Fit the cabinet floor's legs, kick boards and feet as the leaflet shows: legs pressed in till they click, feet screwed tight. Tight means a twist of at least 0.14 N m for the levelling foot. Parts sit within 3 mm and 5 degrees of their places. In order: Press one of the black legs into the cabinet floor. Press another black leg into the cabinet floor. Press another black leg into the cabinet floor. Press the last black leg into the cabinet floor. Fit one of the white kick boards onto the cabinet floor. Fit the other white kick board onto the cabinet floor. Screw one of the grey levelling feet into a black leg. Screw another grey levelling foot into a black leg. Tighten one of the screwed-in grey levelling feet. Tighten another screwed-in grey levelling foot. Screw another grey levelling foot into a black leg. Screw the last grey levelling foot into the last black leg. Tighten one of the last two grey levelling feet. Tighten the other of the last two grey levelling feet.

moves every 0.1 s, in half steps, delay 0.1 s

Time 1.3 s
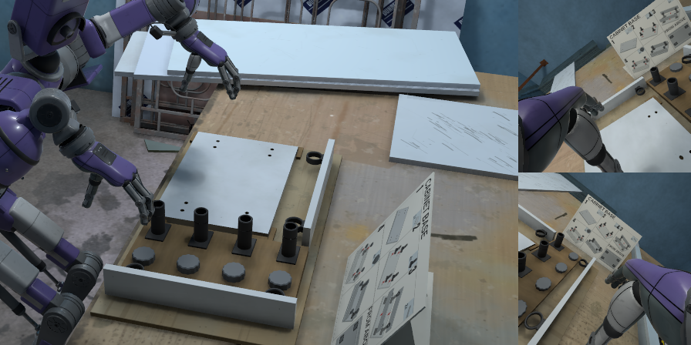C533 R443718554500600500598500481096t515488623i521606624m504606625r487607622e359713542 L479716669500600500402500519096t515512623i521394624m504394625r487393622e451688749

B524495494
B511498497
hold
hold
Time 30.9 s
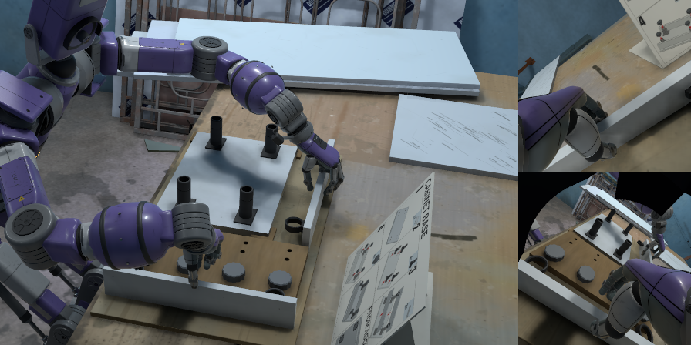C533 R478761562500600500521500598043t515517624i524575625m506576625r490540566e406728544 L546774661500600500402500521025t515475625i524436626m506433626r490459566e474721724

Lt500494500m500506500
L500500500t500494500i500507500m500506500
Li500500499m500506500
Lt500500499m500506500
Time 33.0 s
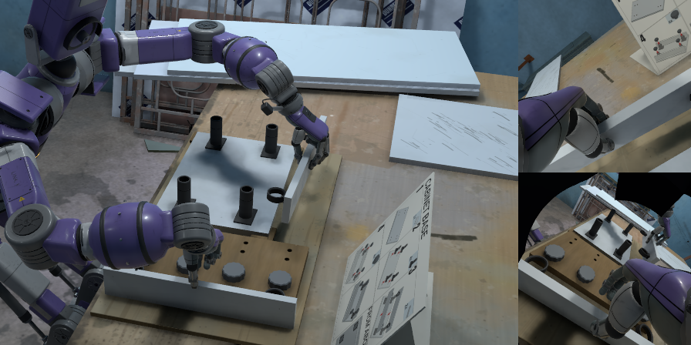C533 R478761562500600501521500598043t515517624i524575625m506576625r490540566e406728544 L535757665494600501402494521011t514468625i524442626m506441625r490457556e472712733

L434482531503498512500e483486540
L450502523503500515500
L470506512
L486506504502500506500
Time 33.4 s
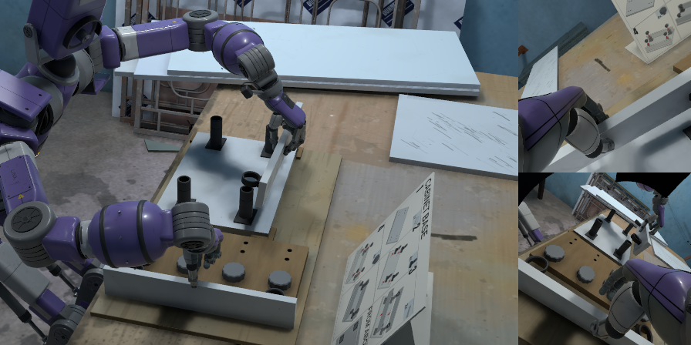C533 R478761562500600500521500598043t515517624i524575625m506576625r490540566e406726543 L521753672486599503403485520011t514468625i524442626m506441625r490457556e468710742

hold
L500498500
hold
L501502502501498502500
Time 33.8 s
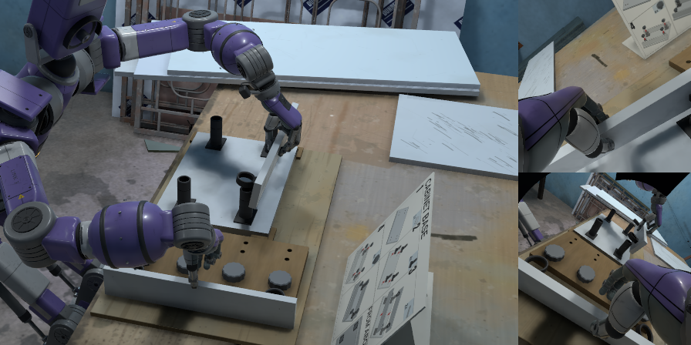C533 R478761562500600500521500598043t515517624i524575625m506576625r490540566e406726543 L519754672483599503404483520011t514468625i524442626m506441625r490457556e468710743

L503512501500494504500
L504516500500494504500
L503514498501496502500
L502508499
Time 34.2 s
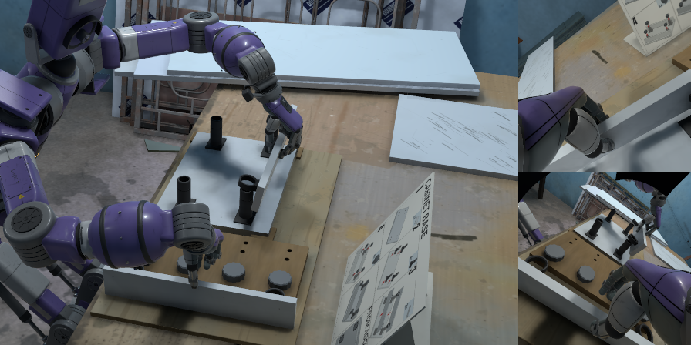C533 R478761562500600500521500598043t515517624i524575625m506576625r490540566e406726543 L519756673481598503403480517011t514468625i524442626m506441625r490457556e468711742

L500506500
L497504499
L494502502
L492500503
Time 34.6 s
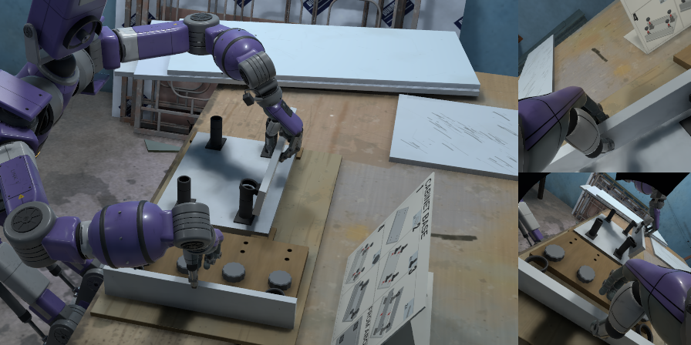C533 R478761562500600500521500598043t515517624i524575625m506576625r490540566e406726543 L519758673481598503403480516011t514468625i524442626m506441625r490457556e468712741

L494498502
L496498500498500494500
L494496502496500483500
L494498502495500477500
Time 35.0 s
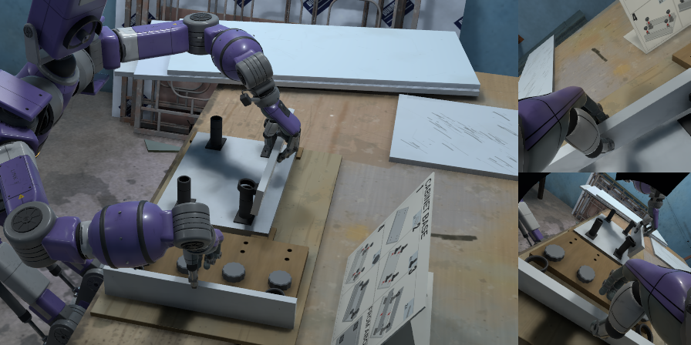C533 R478761562500600500521500598043t515517624i524575625m506576625r490540566e406726543 L518759673483598503403482516011t514468625i524442626m506441625r490457556e468712743

L496502500496500479500t505477492i497516494
L498506501496500486500
L500510500
L500508500
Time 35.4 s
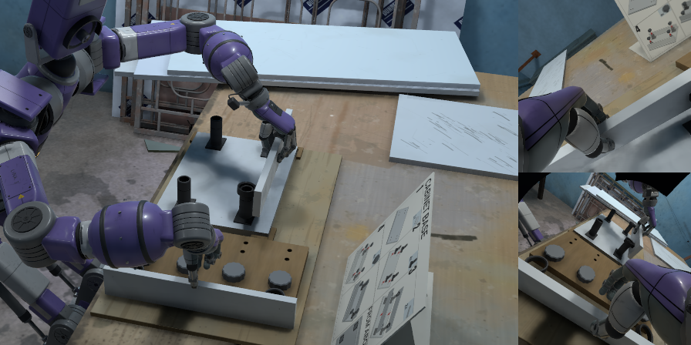C533 R478761562500600501521500598043t515517624i524575625m506576625r490540566e406726543 L518759673497600499401497516011t515468625i524443626m506441625r490457556e465714747

hold
hold
L497510499501500497500
L497522499
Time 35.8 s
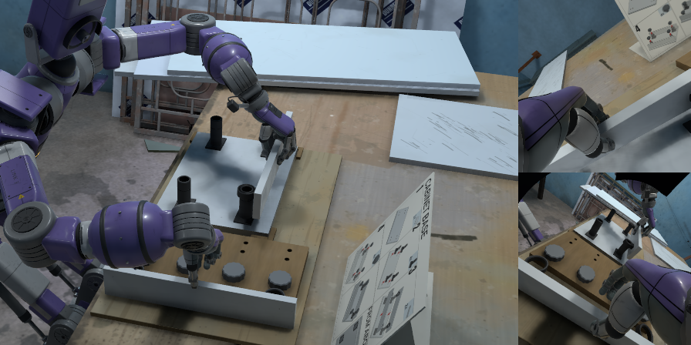C533 R478761562500600500521500598043t515517624i524575625m506576625r490540566e406726543 L518761673498600499401498516011t515468625i525443626m506441625r490457556e465715748

L500530500e499508503
L500532500e499506503
L500526500
L500516500
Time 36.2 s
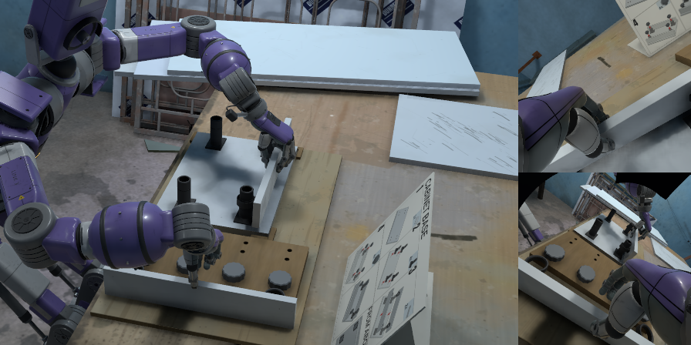C533 R478761562500600500521500598043t515517624i524575625m506576625r490540566e406727543 L518767673499600500401499516011t515468625i525443626m506441625r490457556e465717748

L498510501
hold
Lt504477492i496516493m500509496
hold
R500504500t500503500i500498500m500497500
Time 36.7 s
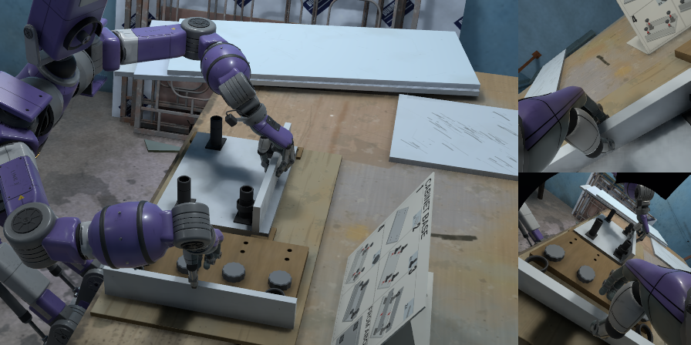C533 R478761562500600500521500598043t515517624i524575625m506576625r490540566e406727543 L518770673499600499401499516011t515468625i524443626m506441625r490457556e465718748

R501526502t500505500i500496500m500495500
R501550502t500505500
R500560500t500505500i500496500m500495500
R500554500t500504500i500496500m500495500
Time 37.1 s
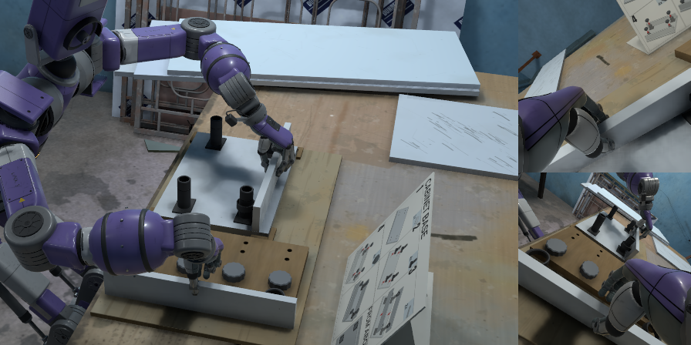C533 R478770562500600501521500598033t515522624i524571625m506571625r490540566e405730544 L518770673499600499401499516011t515468625i524443626m507441625r490457556e465718748

R500532500t500504500i500496500m500495500
Rt500504500i500496500m500495500
Rt500504500i500496500m500495500
Rt500504500i500496500m500495500
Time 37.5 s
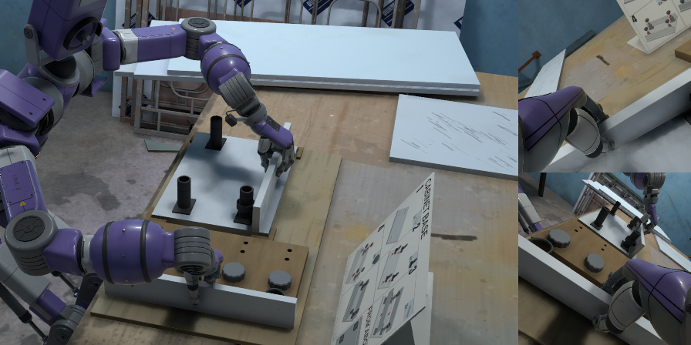C533 R478774562500600501521500598024t515526624i524567625m506565625r490540566e405732544 L518770673499600499401499516011t515468625i524443626m507441625r490457556e465718748

Rt500505500i500496500m500495500
Rt499505500i500496500m500495500
Rt499505500i500496500m500499500
Rt499500500i499496501
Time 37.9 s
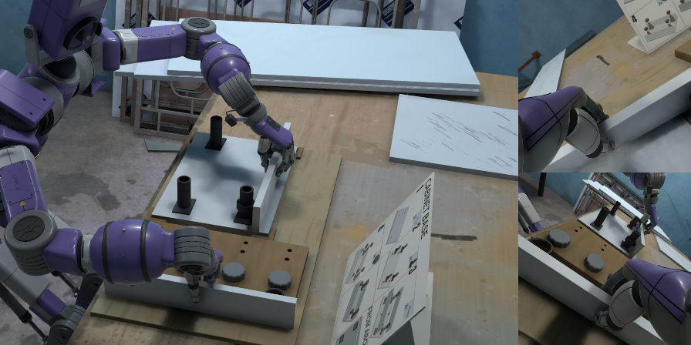C533 R478774562500600501521500598015t515531625i524562625m506561626r490540566e405732544 L518770673499600499401499516011t515468625i524443626m507441625r490457556e465718748

Rt500501499i499500500m500498499
Rt501509498i499497499m500494498r500500499
Rt502518494i499493497m499490496r500500497
Rt502523492i499490496m499488495
Rt502521492r500500497
